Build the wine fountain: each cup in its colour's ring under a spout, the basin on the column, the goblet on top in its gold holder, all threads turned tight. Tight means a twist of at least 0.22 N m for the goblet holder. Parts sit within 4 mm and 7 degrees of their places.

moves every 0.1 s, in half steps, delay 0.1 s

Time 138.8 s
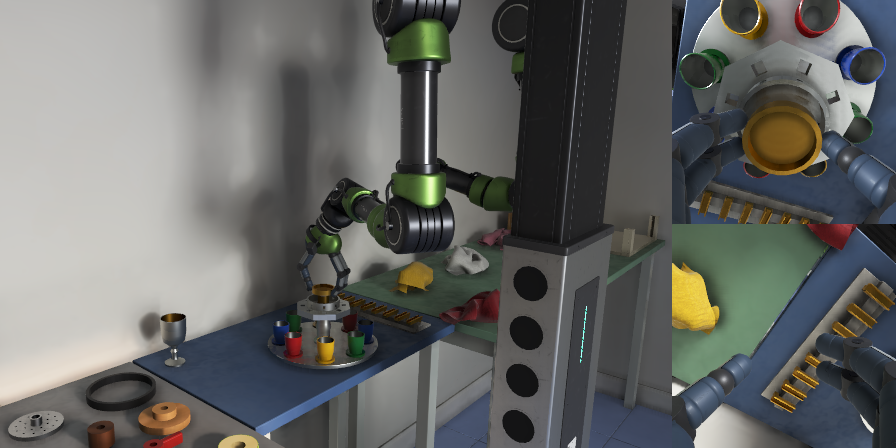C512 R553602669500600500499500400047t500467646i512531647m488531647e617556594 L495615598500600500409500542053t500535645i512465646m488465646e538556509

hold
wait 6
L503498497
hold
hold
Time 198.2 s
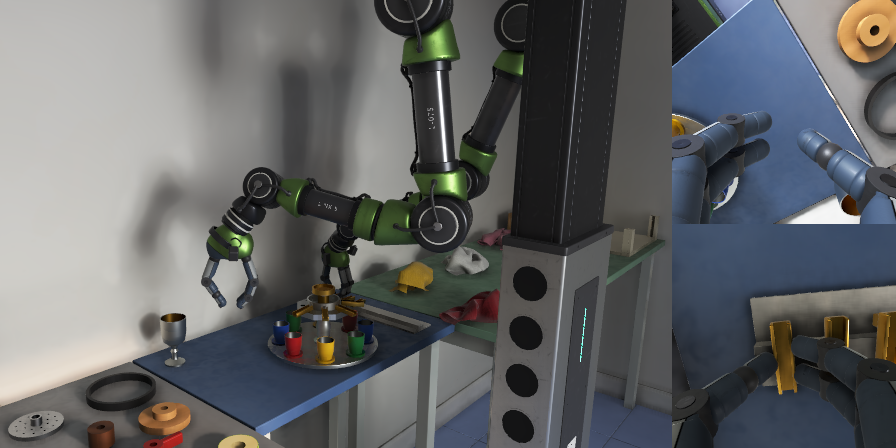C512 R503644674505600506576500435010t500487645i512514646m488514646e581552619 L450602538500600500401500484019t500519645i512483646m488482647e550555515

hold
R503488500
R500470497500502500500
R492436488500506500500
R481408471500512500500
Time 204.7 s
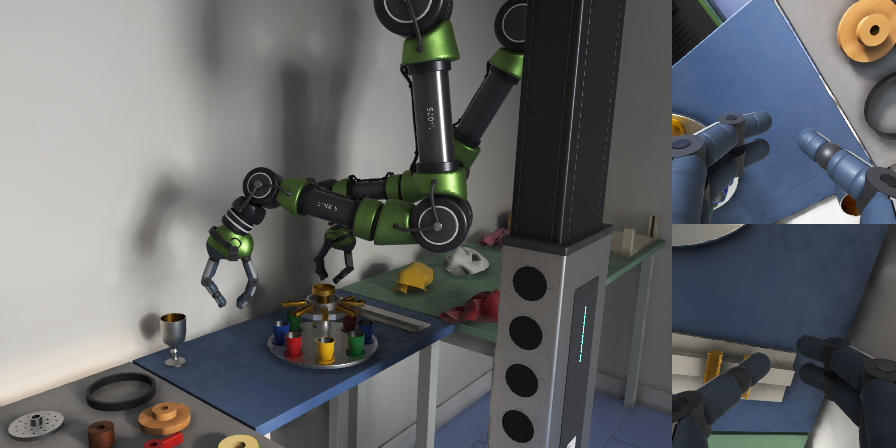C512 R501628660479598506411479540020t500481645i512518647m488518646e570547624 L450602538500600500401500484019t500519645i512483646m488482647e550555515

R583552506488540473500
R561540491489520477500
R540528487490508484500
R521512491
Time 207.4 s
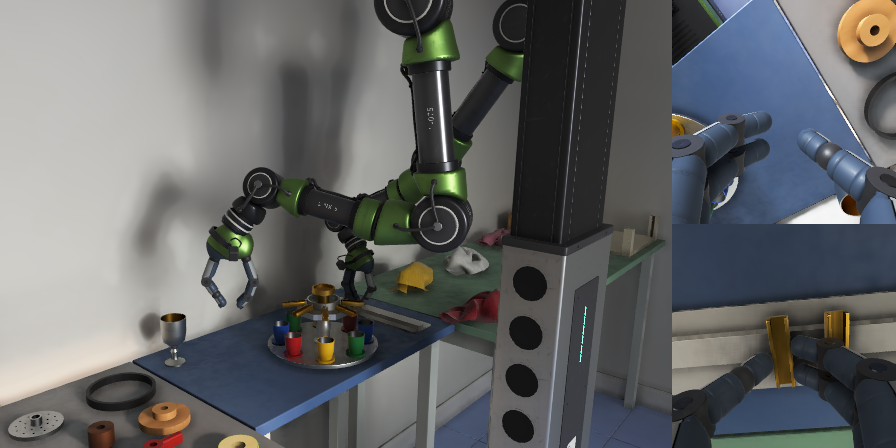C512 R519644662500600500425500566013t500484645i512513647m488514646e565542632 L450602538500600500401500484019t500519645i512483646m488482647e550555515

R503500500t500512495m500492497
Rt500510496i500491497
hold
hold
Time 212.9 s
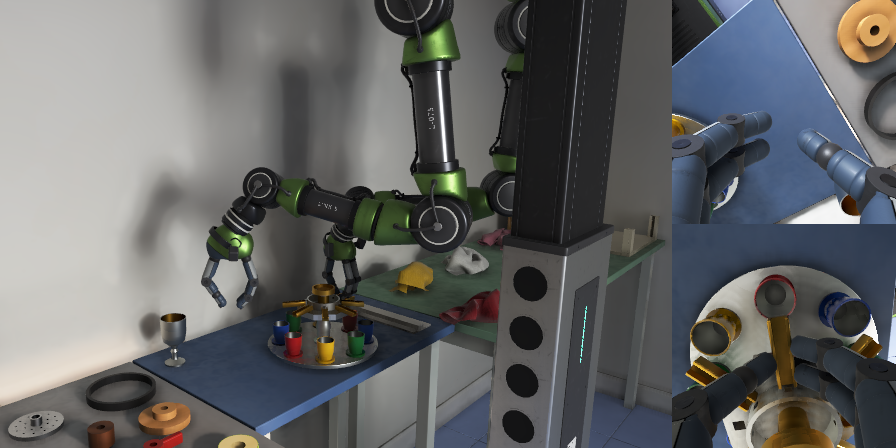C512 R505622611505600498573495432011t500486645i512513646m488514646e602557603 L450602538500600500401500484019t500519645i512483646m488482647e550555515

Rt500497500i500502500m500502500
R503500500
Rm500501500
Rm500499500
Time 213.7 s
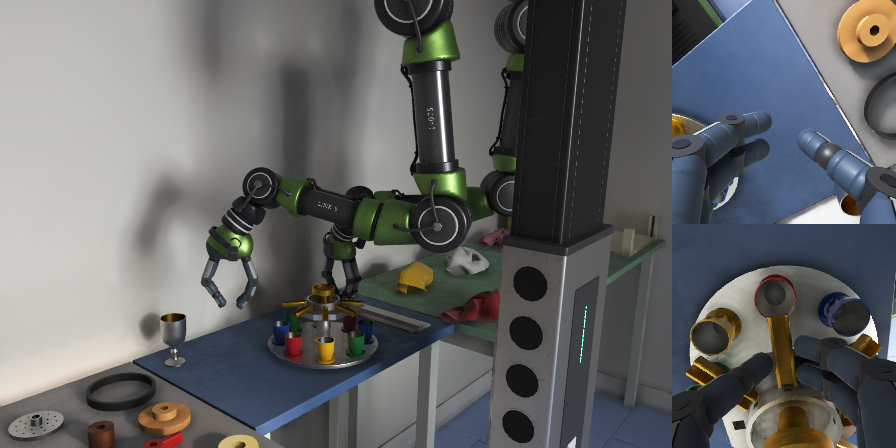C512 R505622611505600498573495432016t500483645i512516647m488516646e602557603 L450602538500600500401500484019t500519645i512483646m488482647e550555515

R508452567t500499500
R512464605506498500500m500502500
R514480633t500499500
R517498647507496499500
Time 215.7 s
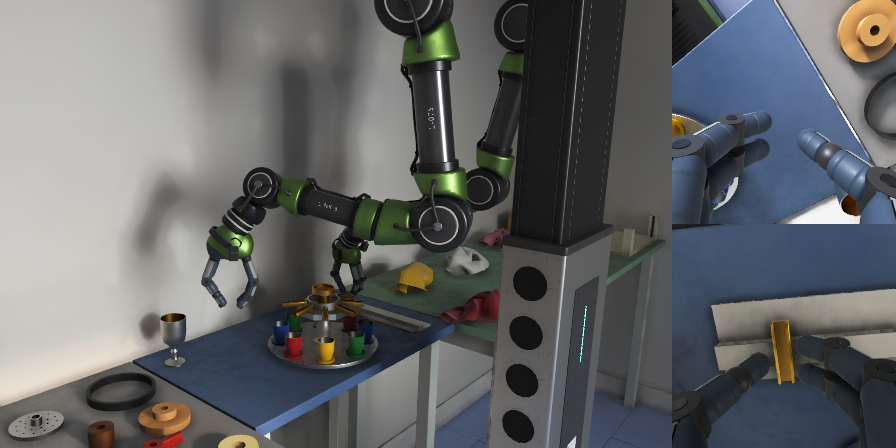C512 R511640668505600506576500435020t500481645i512518647m488518646e592555612 L450602538500600500401500484019t500519645i512483646m488482647e550555515

R500526497
R501518499
R501508499
Rm500500501
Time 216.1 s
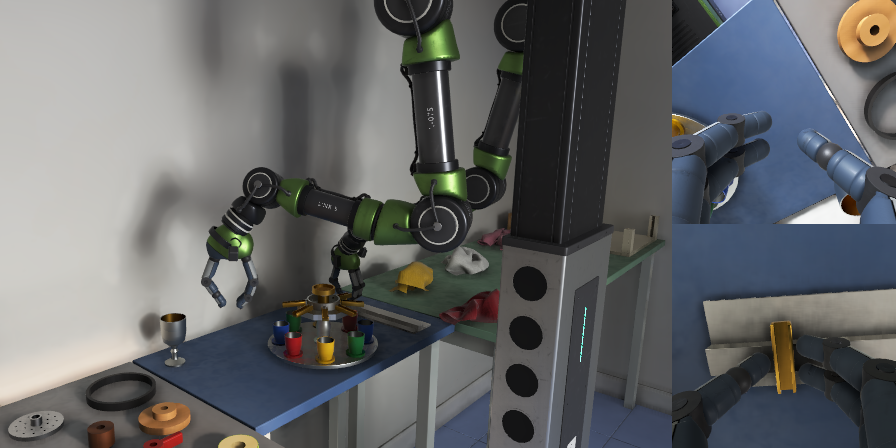C512 R510644668505600506577500437020t500481645i512518647m488518646e590555613 L450602538500600500401500484019t500519645i512483646m488482647e550555515

Rt500503501i500495500m500497501
Rt500504501
Rt500505500i500494500m500496501
Rt500506500i500494500m500495500
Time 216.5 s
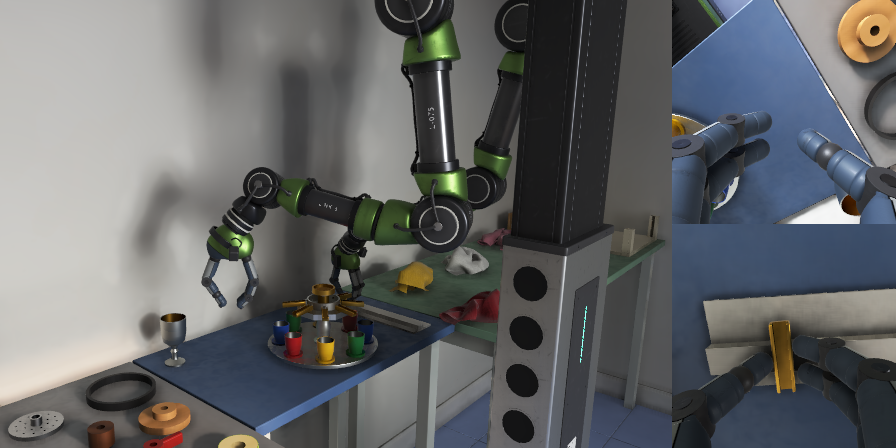C512 R510644668505600506577500437015t500483646i512514647m488517647e590555613 L450602538500600500401500484019t500519645i512483646m488482647e550555515

Rt500502500i500499500m500494500
Rt500502499i500498499m500499499
Rt500506497i500494497m500496498
Rt500511495i500491496m500493497
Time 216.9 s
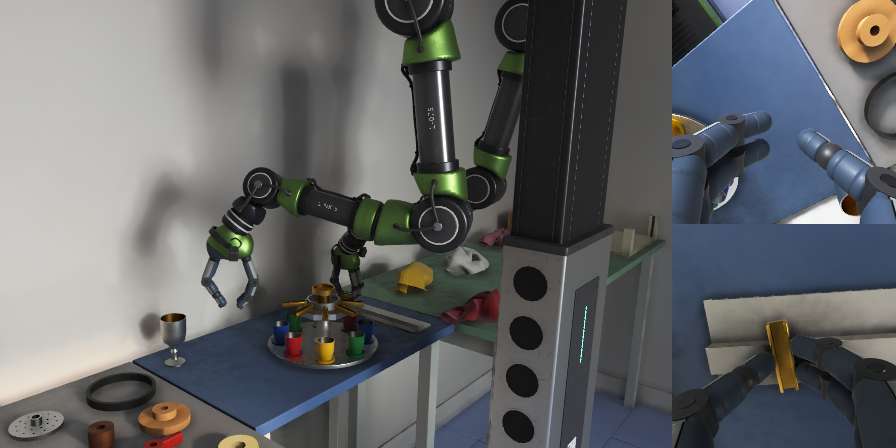C512 R510644668505600506577500437013t500485646i512513647m488516647e590555613 L450602538500600500401500484019t500519645i512483646m488482647e550555515

Rt500513495i500489496m500490497
hold
hold
R503484500500502500500
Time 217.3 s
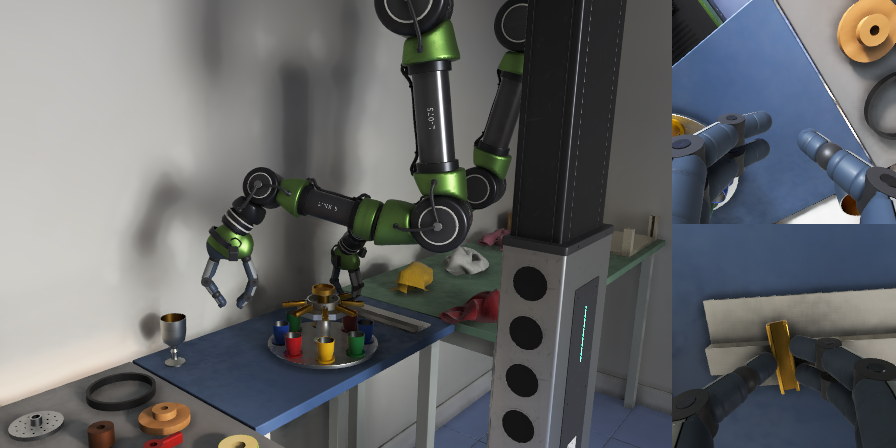C512 R510644668505600506577500437010t500486645i512512647m488515646e590555613 L450602538500600500401500484019t500519645i512483646m488482647e550555515

R497462497500506500500
R472426491500520503500
R445402478500538503500
R418400457497560503500
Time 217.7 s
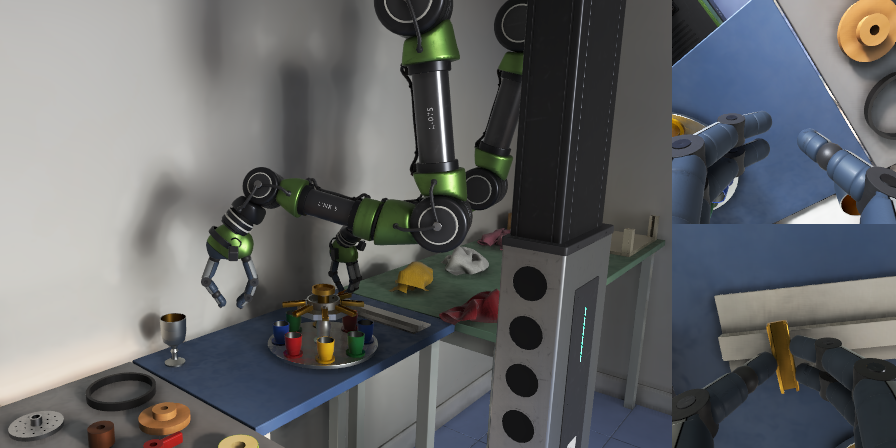C512 R508637667505600505573500431010t500486645i512512647m488515646e591555612 L450602538500600500401500484019t500519645i512483646m488482647e550555515

R400414436497578503500
R396436411496592504500
R401452393496602501500
R416464378496608501500
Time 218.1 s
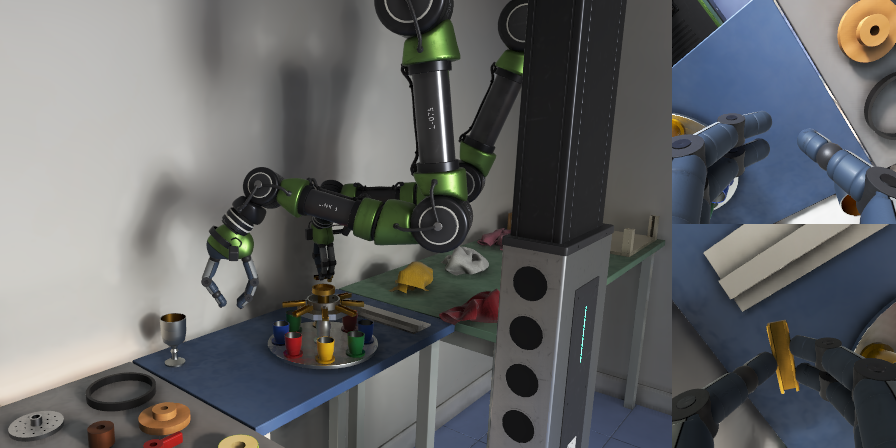C512 R491623655504600501534499406010t500486645i512512647m488515646e578552613 L450602538500600500401500484019t500519645i512483646m488482647e550555515

R434472367494610500500
R458480355494610497500
R478486352494606497500
R500492361494594494500
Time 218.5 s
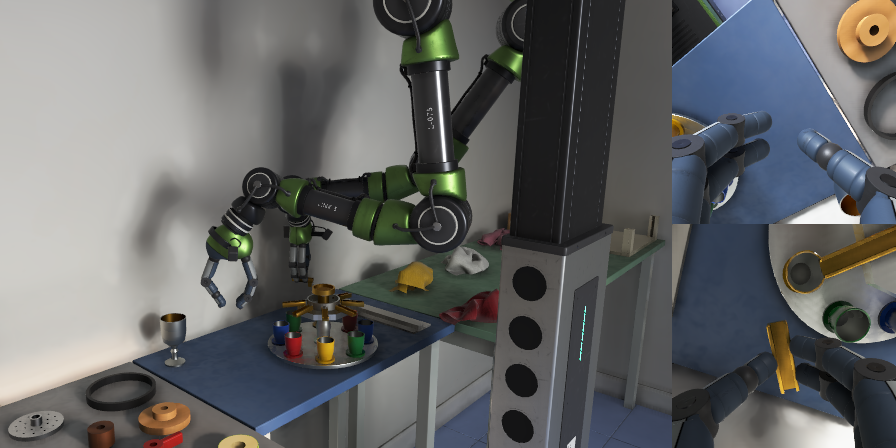C512 R479618631503600495470496405010t500486645i512512647m488515646e558543609 L450602538500600500401500484019t500519645i512483646m488482647e550555515

R517496382494578494500
R522500416494556494500
R521502450494538497500
R515502478496520498500
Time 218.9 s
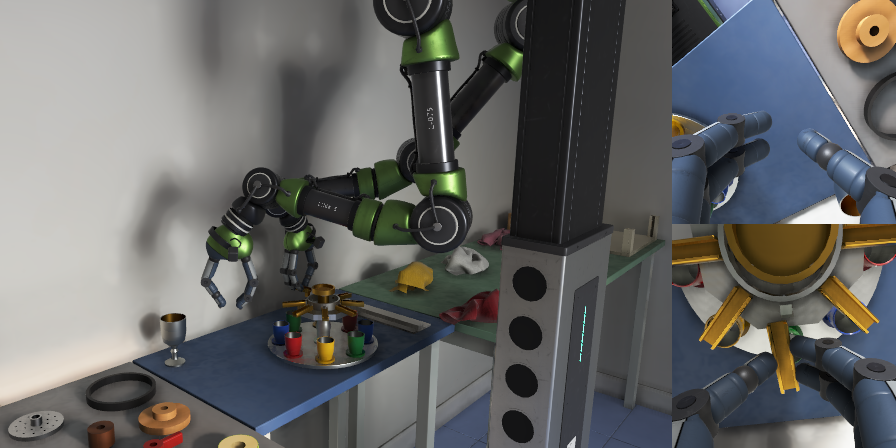C512 R480618613503600493434496425010t500486645i512512647m488515646e551538604 L450602537500600500401500484019t500519645i512483646m488482647e550555515

R509502492
hold
hold
hold
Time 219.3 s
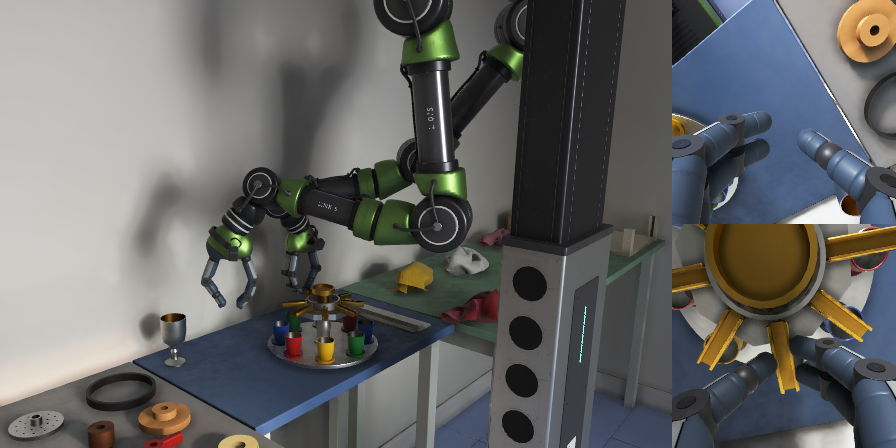C512 R482618610503600491428496431010t500486645i512512647m488515646e551538603 L450602538500600500401500484019t500519645i512483646m488482647e550555515

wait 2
R501500501
R501504501
R500508500
R501512499
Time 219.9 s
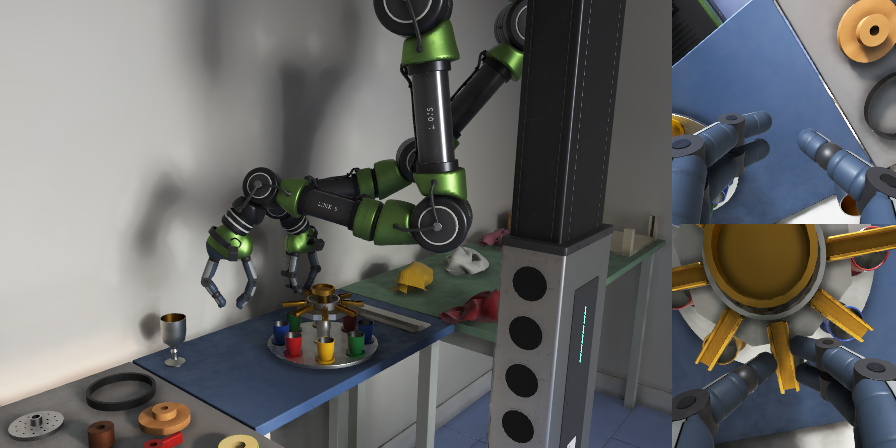C512 R482619610503600491428496431010t500486645i512512647m488515646e550538603 L450602538500600500401500484019t500519645i512483646m488482647e550555515

R503512500
R503512500
R503512500
R503510500
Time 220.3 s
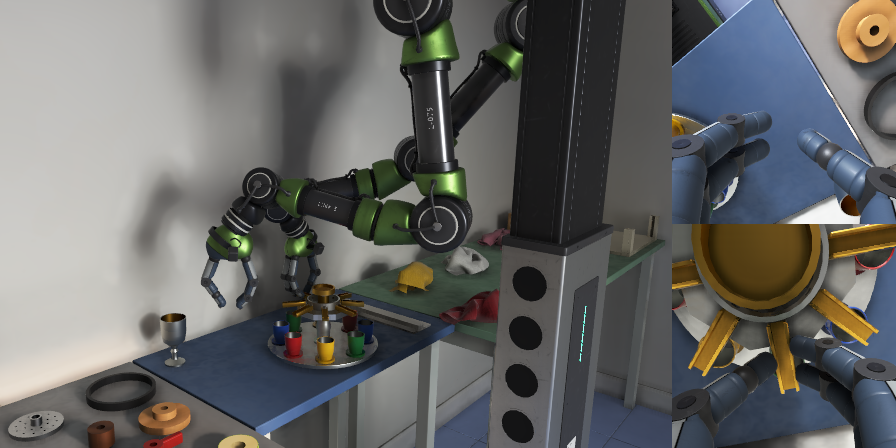C512 R481621610503600491428496431010t500486645i512512647m488515646e549537603 L450602538500600500401500484019t500519645i512483646m488482647e550555515

hold
R503502500
hold
hold
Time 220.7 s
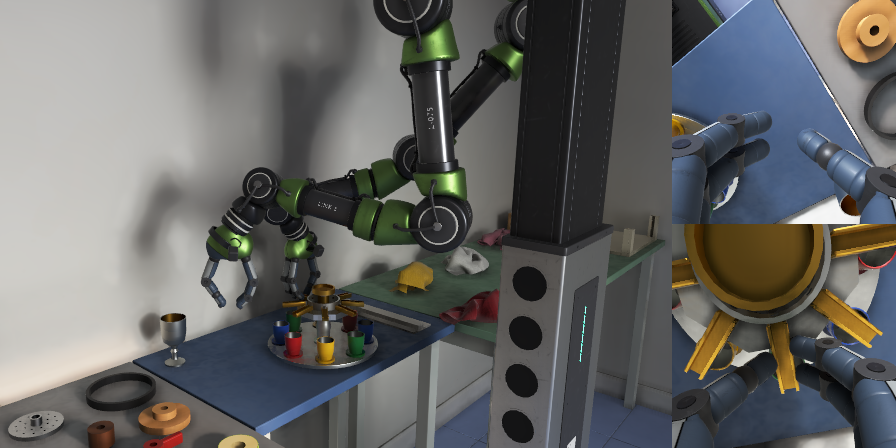C512 R481622610503600491428496431010t500486645i512512647m488515646e548536603 L450602538500600500401500484019t500519645i512483646m488482647e550555515

Rt500509496i500490496m500492497
R503498500t500504499i500496499m500497499
Rt500499500i500501500m500501500
Rt500498500i500502500m500502500
Rt500497500i500503500m500503500
Rt500497500i500503500m500503500
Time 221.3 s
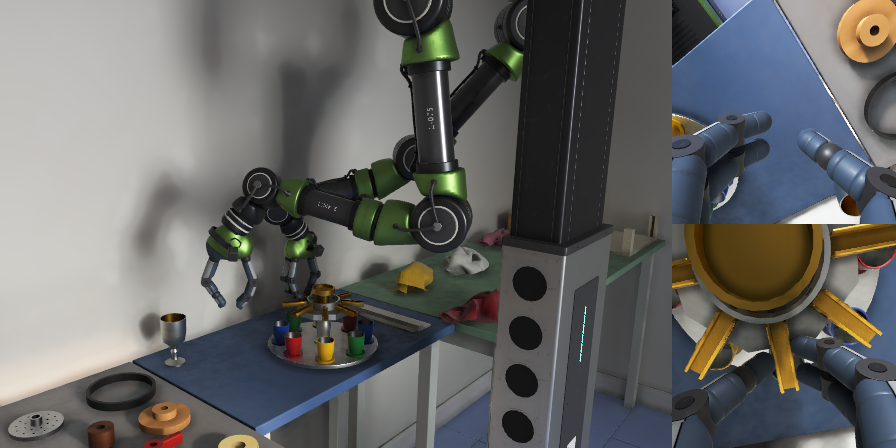C512 R481622610503600491428496431013t500485646i512513647m488516647e548536603 L450602538500600500401500484019t500519645i512483646m488482647e550555515

hold
R503496500i500503500m500501500 L501500501t500505500i500495500m500495500
R501486501t500499500 L484504512500504500500t500513500i500487500m500487500
R498472504500498503500m500499500 L463508527500508500500t500520500i500479500m500479500
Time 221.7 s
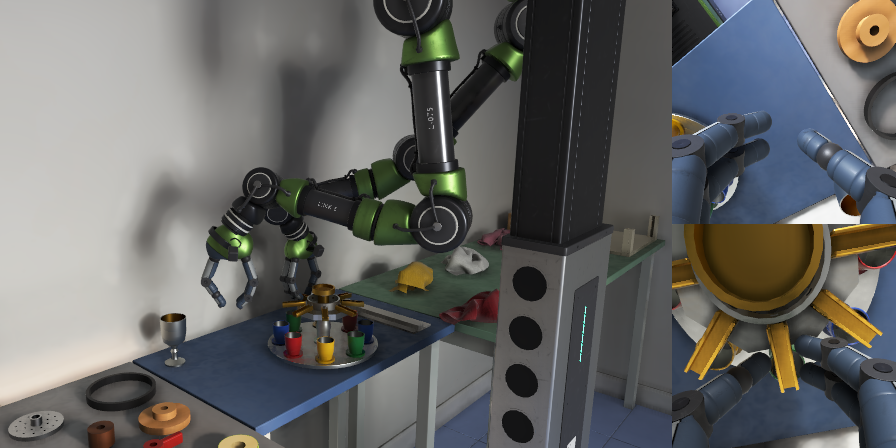C512 R481622610503600491428496431019t500482646i512517647m488519647e548536603 L450602538500600500401500484021t500520645i512482646m488482647e550555515

R497462520497492508500 L428514552500514500500t500520500i500480500m500480500
R498458541493486515500 L402520574500520500500t500513500
R518464571488478517500 L383522592500524500500
R546474597488472517500 L376520602501526501500
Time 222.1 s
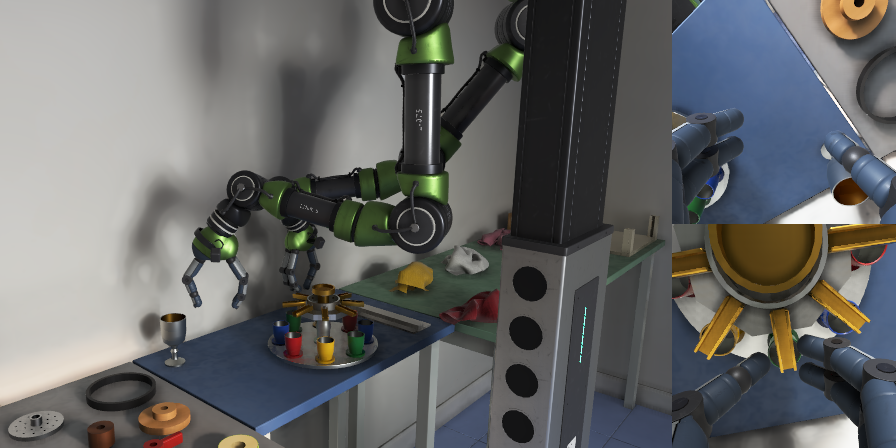C512 R480618612500599490430493429020t500481646i512518647m488518647e553540605 L442604543500600500401500489060t500539645i512462647m488462647e538557519

R577484615490466515500 L380522606501526501500
R599490621491464514500 L393526602501524501500
R615492617497464511500 L419536583501520501500
R625492610501464510500 L443542560501514501500
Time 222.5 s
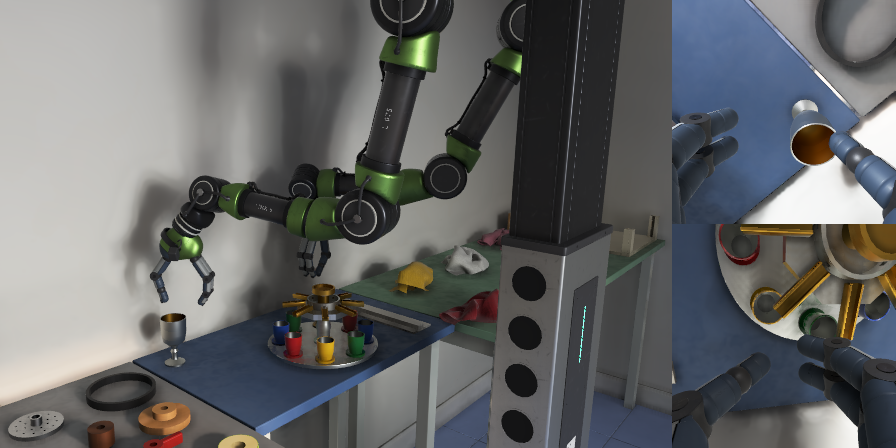C512 R490613631493598481447480418020t500481646i512518647m488518647e570549610 L418609563501600500400501506067t500543645i512459647m488458647e515554528

R632490601506464506500 L471544533501508501500
R638486592510464504500 L488540517
R641482584514464503500 L500526506
R643478577517464500500 L501512501
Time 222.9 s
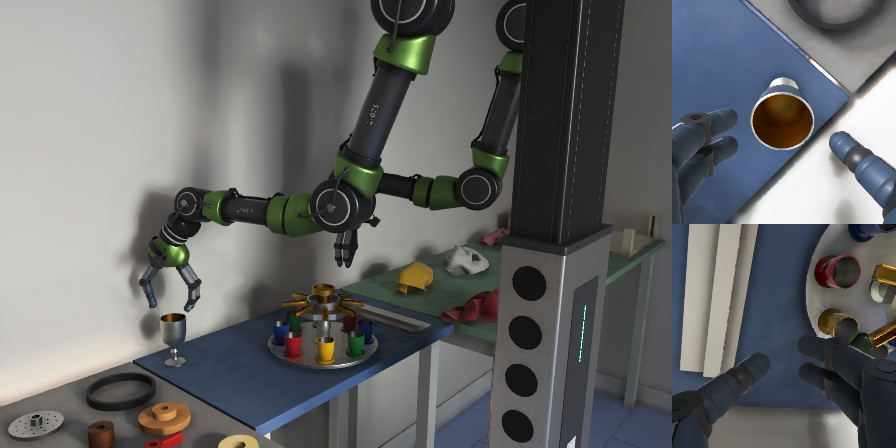C512 R509612648492598480464478409020t500481646i512518647m488518647e591555610 L410616571501600500401501513067t500543645i512459647m488458647e506551533

R641472570520466498500
R636468561520468495500
R621466548521472493500
R601470536519478493500
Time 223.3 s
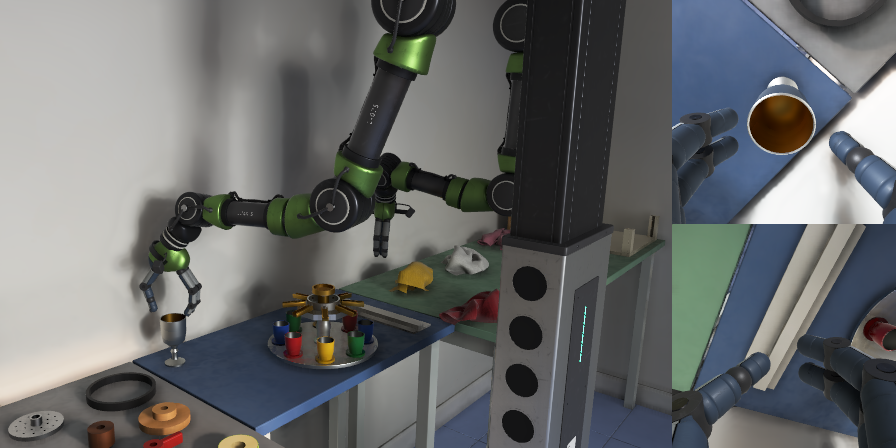C512 R534608661495599488484487402020t500481646i512518647m488518647e608557602 L410619571500600500401500513067t500543645i512459647m488458647e506551533

R576476524516484493500
R555482517511490495500
R531488509
hold
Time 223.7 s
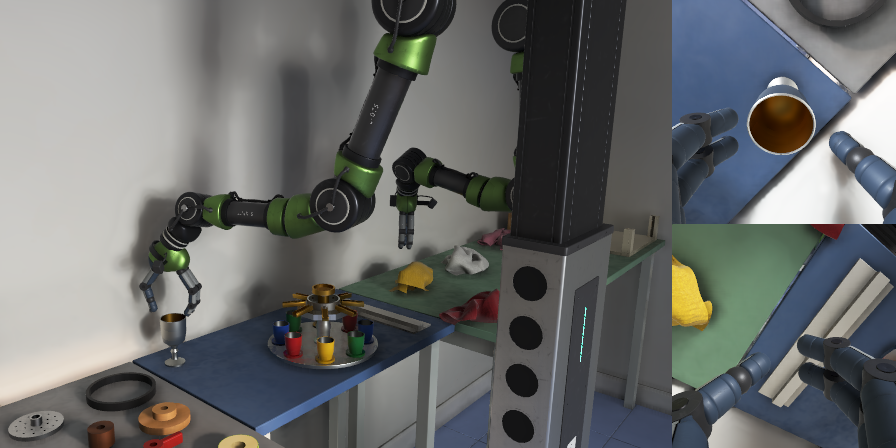C512 R550603668499600498497498400020t500481646i512518647m488518647e616556595 L410619571500600500401500513067t500543645i512459647m488458647e506551533

hold
hold
hold
L504516499
L506534500t500496500i500504500m500504500
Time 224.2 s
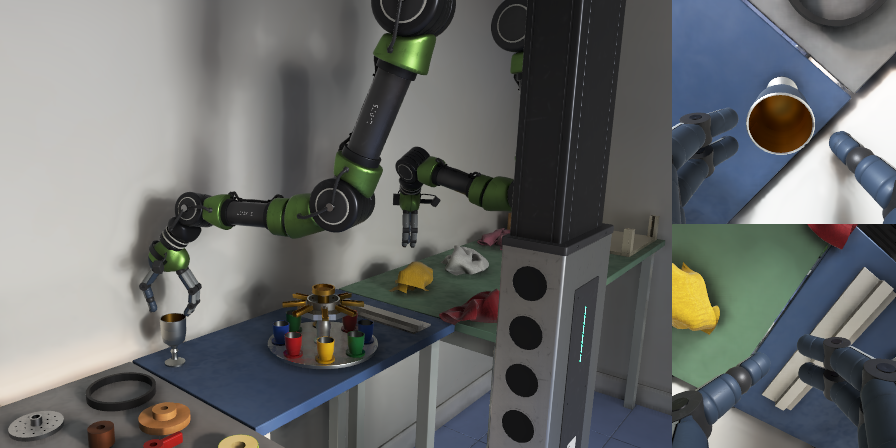C512 R553602669500600500498500400020t500481646i512518647m488518647e617556594 L410619571500600500401500513067t500543645i512459647m488458647e506551533

R501500499500498500500 L506546500t500495500i500505500m500505500
L504544499t500495500i500505500m500505500
L503530497t500495500i500505500m500505500
L501514499t500495500i500505500m500505500
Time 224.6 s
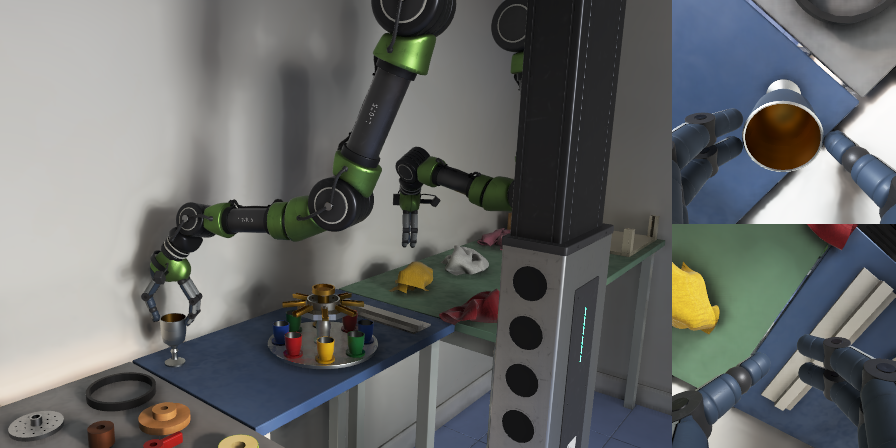C512 R553602669500600500499500400020t500481646i512518647m488518647e617556594 L411625572500600500401500513059t500539645i512462647m488462647e505551534

Lt500495500i500505500m500505500
Lt500495500i500505500m500505500
Lt500497500i500502500m500502500
Lt500491498i500506499m500507499
Lt500485496i500511498m500511498
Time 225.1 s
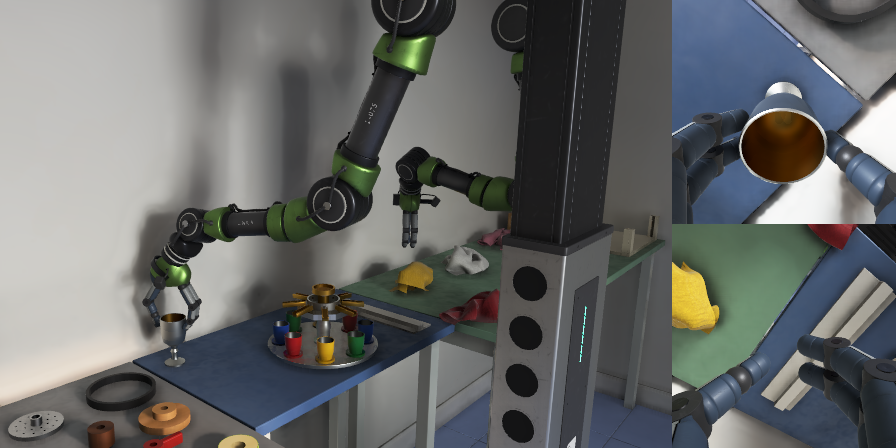C512 R553602669500600500499500400020t500481646i512518647m488518647e617556594 L411627572500600500401500513051t500535646i512467647m488466647e504551534

L503496500t500483495i500513497m500513497
L503480500500502500500t500483496i500514497m500515497
L504460499i500515497
L510428502500504500500
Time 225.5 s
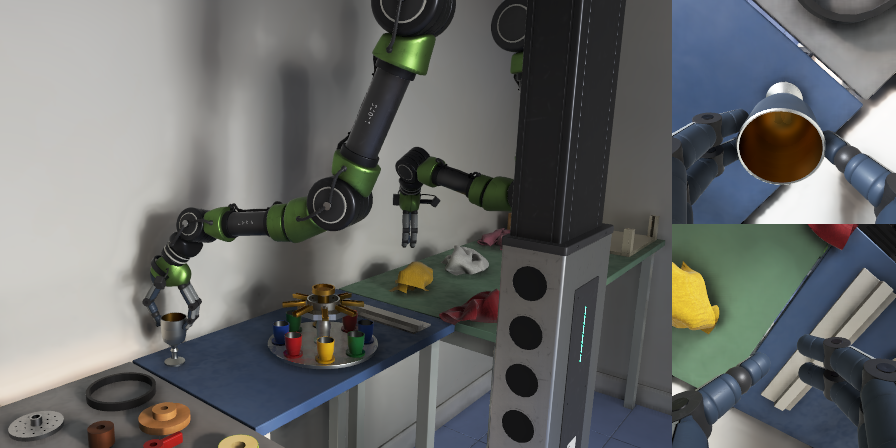C512 R553602669500600500499500400020t500481646i512518647m488518647e617556594 L411627572500600500401500513048t500532645i512467647m488467647e505551534

L523402503500506500500
L544384514500510500500
L567384518500514500500
L594392529500520500500
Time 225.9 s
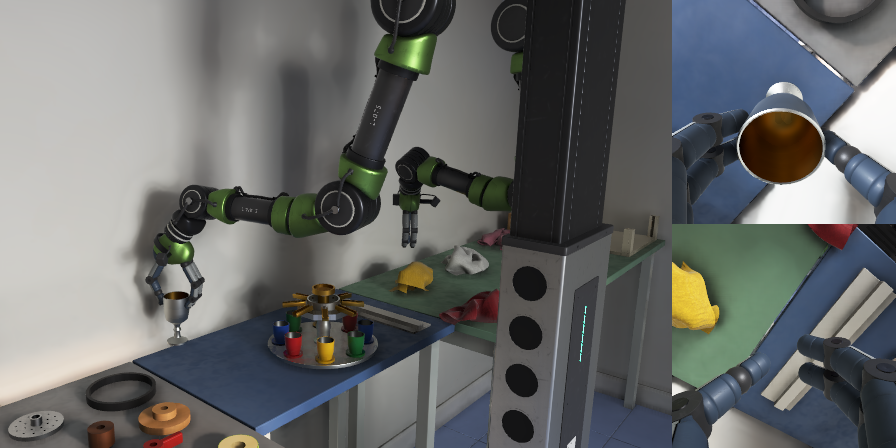C512 R553602669500600500499500400020t500481646i512518647m488518647e617556594 L413615572500600500401500516048t500532645i512467647m488467647e509552532

L618406537500524500500
L635422543500526500500
L646438546499528499500
L652452546500530497500
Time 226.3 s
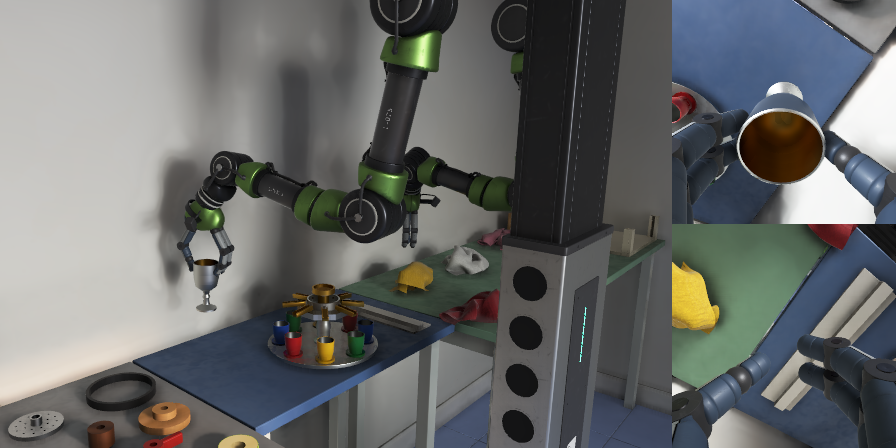C512 R553602669500600500499500400020t500481646i512518647m488518647e617556594 L432595578499600500404499529048t500532645i512467647m488467647e522555528

L656464547500532497500
L657474549500532497500
L657480549501532499500
L655486546501530499500
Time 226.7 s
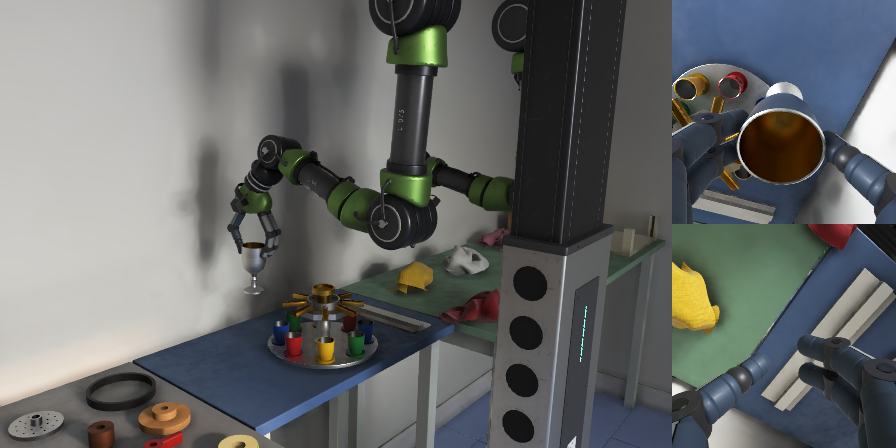C512 R553602669500600500499500400020t500481646i512518647m488518647e617556594 L455588586499600500410499544048t500532645i512467647m488467647e534557521

L648492544501528499500
L632498540500526497500
L610504534500522497500
L580510523500518497500
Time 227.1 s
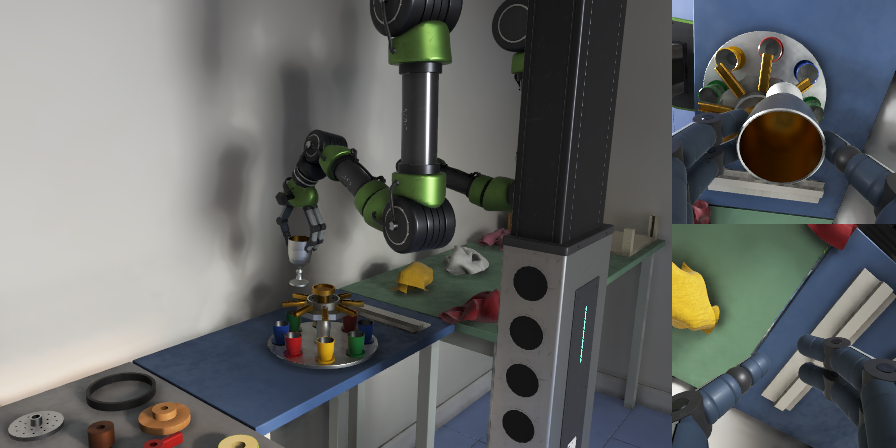C512 R553602669500600500499500400020t500481646i512518647m488518647e617556594 L484586595499600500420499561048t500532645i512467647m488467647e539556512

L553512515501514499500
L530510508
hold
hold
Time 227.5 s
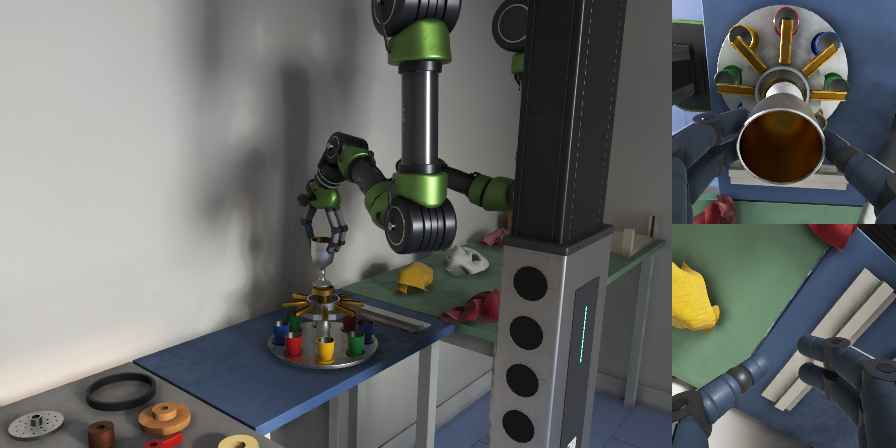C512 R553602669500600500499500400020t500481646i512518647m488518647e617556594 L495588598500600500426500568048t500532645i512467647m488467647e539556509

hold
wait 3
L501502499
L501506499
L501510499
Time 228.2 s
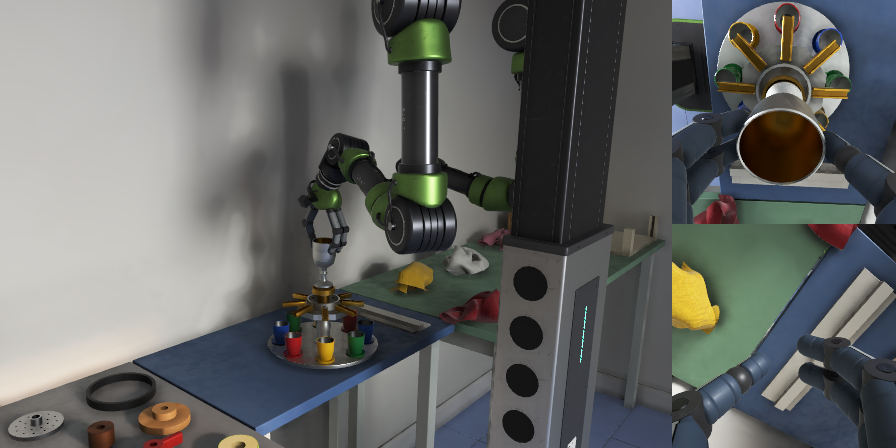C512 R553602669500600500499500400020t500481646i512518647m488518647e617556594 L495588598500600500426500568048t500532645i512467647m488467647e539556509

L501512499
L501512499
L501512499
hold
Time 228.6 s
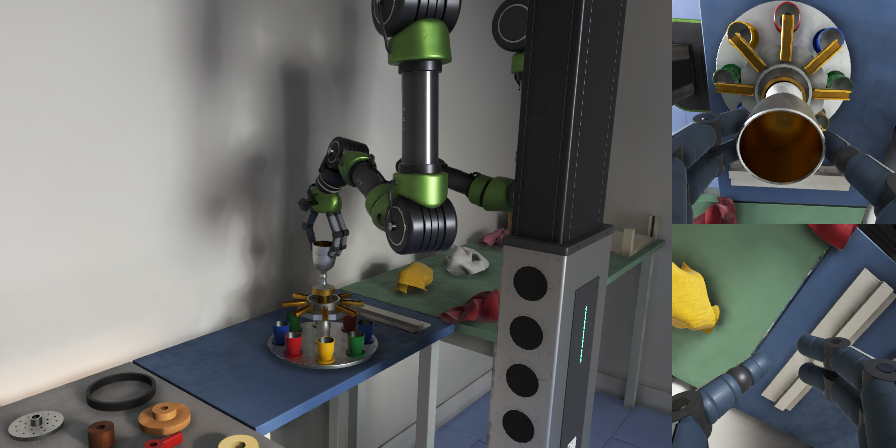C512 R553602669500600500499500400020t500481646i512518647m488518647e617556594 L495590598500600500426500568048t500532645i512467647m488467647e539556509

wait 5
L503500497
hold
hold
hold
Lt500490498i500510498m500510498
Lt500498500i500502500m500502500
L501498499t500501500i500499500m500499500
Lt500502500i500497500m500497500
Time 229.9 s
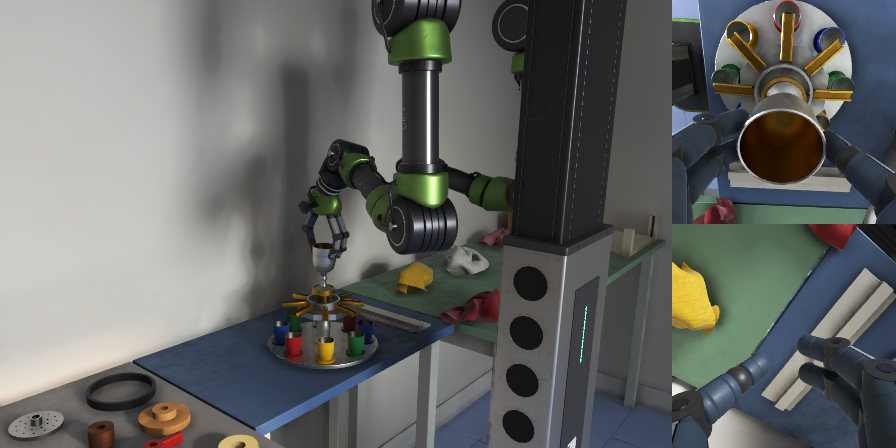C512 R553602669500600500499500400020t500481646i512518647m488518647e617556594 L495592598500600501426500568049t500533645i512467647m488467647e539556508

Lt500503500i500496500m500496500
Lt500505500i500495500m500495500
Lt500508500i500494500m500493500
Lt500506500i500495500m500495500
L500490497
